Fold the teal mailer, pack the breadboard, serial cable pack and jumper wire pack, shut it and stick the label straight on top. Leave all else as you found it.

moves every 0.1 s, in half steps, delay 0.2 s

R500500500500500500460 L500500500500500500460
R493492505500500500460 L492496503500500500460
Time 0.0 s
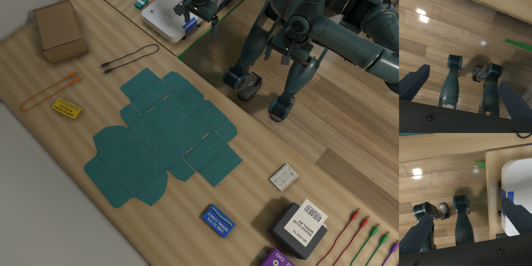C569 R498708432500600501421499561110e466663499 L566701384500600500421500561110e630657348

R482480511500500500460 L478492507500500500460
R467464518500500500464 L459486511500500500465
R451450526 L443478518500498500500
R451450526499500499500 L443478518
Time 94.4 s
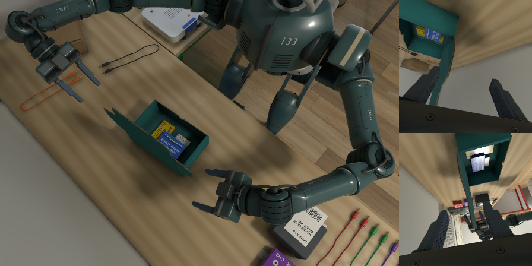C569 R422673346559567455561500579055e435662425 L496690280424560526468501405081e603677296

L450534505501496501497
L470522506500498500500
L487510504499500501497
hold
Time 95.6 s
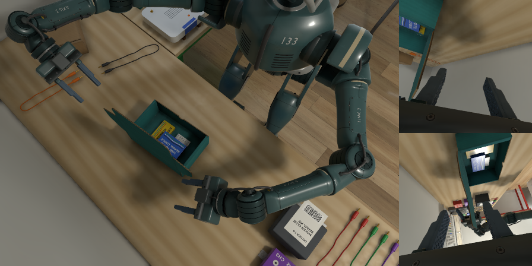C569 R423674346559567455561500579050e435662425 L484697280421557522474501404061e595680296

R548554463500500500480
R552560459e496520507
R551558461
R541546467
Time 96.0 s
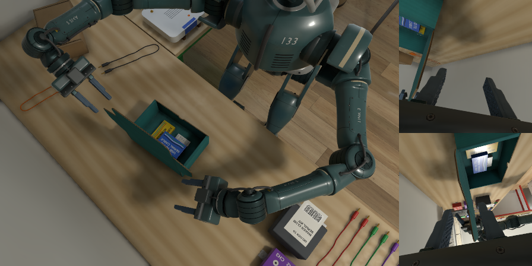C569 R432685338559567455561500579032e434667427 L484697280421557522474501404061e595680296

R532536476
R522524482
R515516489500500500470
R507508493 L501500507
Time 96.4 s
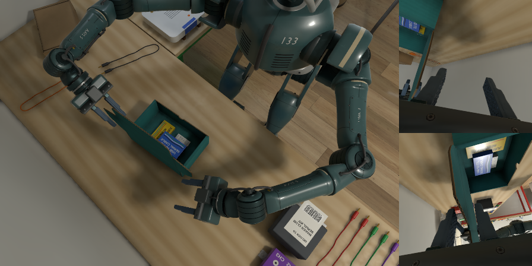C569 R440693333559567455561500580030e434670426 L484697280421557522474501404061e595680296

L502500514
R500500500 L506500521499502501500
L510500529497506500500
L510500534497514500500
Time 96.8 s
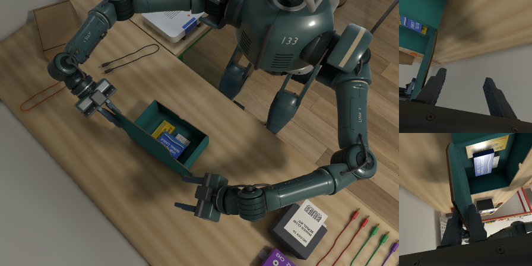C569 R441694332559567455561500580004e434671426 L485697283421557523473501404061e597680296

L507498540500524500500
L501500545503530500500
L494500549500534500500
L487500553500532500500
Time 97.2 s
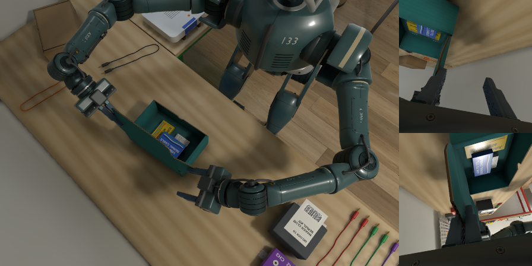C569 R441694332560567456560500580003e434671426 L487697289425558532461500408060e598681296

L478500553501528499500
L474500549501518501500
L473500544501510501495
L476500536503504503500
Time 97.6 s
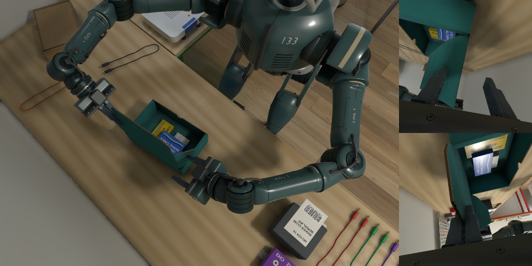C569 R441694332560567456560500580003e434671425 L484697300434558548442500419060e590682297

L475500529503500503487
L474500522503500503500
L473500515503500503480
L474500508503498503500
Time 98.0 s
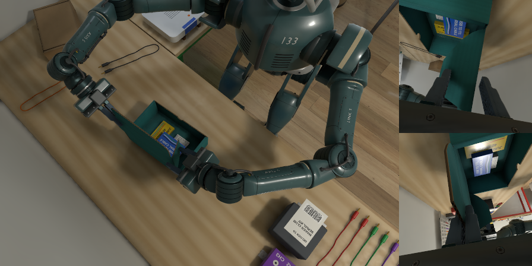C569 R441694332559567455561500579003e434671426 L478697307434555551439500421044e585683299

L477500499501498504465
L483500499
L487500498
hold
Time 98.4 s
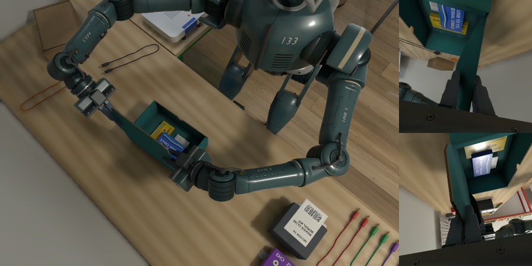C569 R441694332559567455560500580003e434671426 L474697308432553551440500420011e581684300

hold
L497500500
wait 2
R501500499499500501522
hold
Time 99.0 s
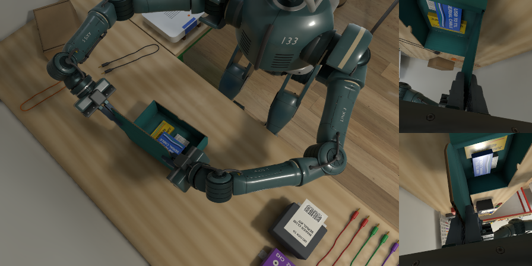C569 R441694332559567455561500580003e434671426 L473697308433553552439500421007e580683301

hold
hold
hold
R500500500
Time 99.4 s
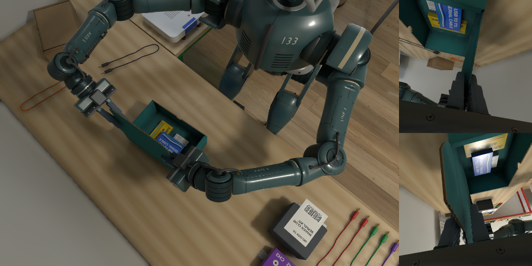C569 R441694332559567455560501580021e434671426 L473697308433553551439500421007e580683301

R499498501
R490488510
R478474518500500500506
R464458529
R452444537500500500513
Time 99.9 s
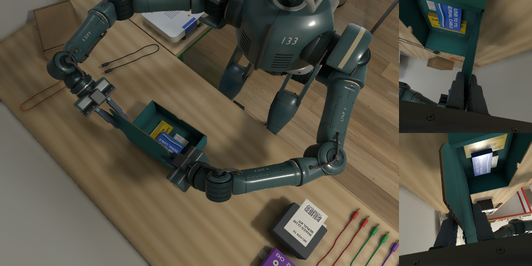C569 R440693332559567455561501580025e434670426 L473697308433553551439500421007e580683301

R445436543
R443440542499502499509
R445460532499508499500
R448484521497516497505
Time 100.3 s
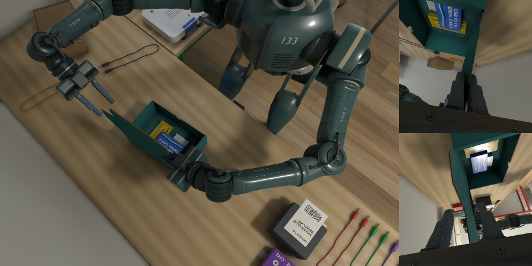C569 R430682340559567455561501579040e434666427 L473697308433553551439500420007e580683301

R456512506495524494500
R461534496493530493503
R459544492493534493500
R465546486492532494504
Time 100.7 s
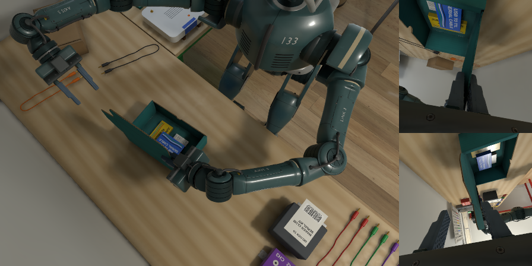C569 R418679345554563444571501570056e434667431 L473697308433553551439500420007e580683301

R481550477493526496500e498520530
R500554467496518496500
R520556460
R529550464
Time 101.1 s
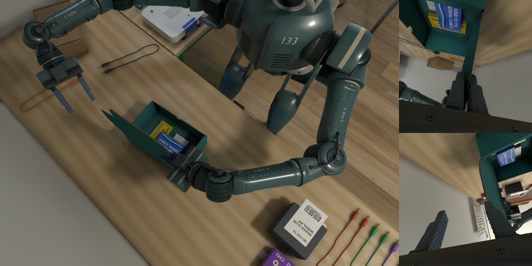C569 R412689341543558431585500553060e433672437 L473697308433553551439500420007e580683301

R533532486500498500500
R529514508500492500500
R532504519500484500500
R538502517500474500500
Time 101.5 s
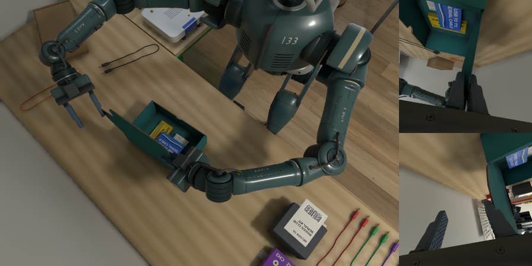C569 R418698336543557430585500553060e433675438 L473697308433553551439500421007e580683301

R545502513500468500500
R551502505500466500500
R555502498500468500500
R555502492500474500500
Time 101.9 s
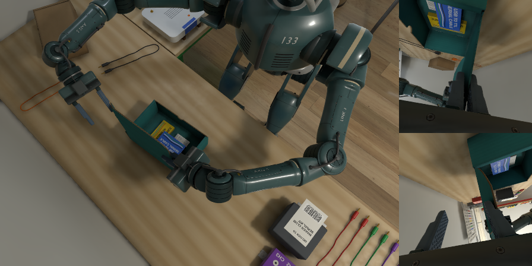C569 R426698339556557440573500568060e433676436 L473697308433553552438500421007e580683301

R553502489500484500500
R546500487499492499496
R537500484497496497500e499498499
R532500481497498497488
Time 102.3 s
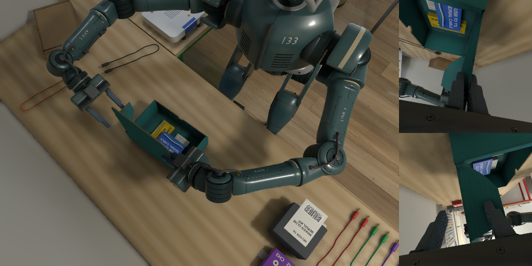C569 R438699337565557450561500579060e433677433 L473697308433553552438500421007e580683301

R525498480497500497500
R518498478497500497480
R511500479497500497500
R506502480497500497464
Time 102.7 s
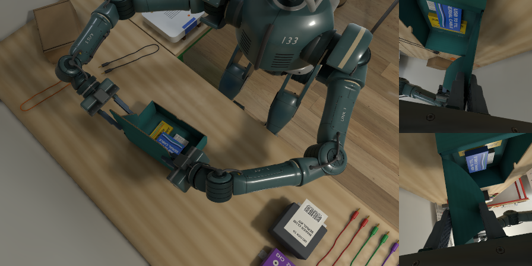C569 R443698334567555449560500580044e433676432 L473697307432553551440500420007e580683300

R502502484
R500500489
R500500494
hold
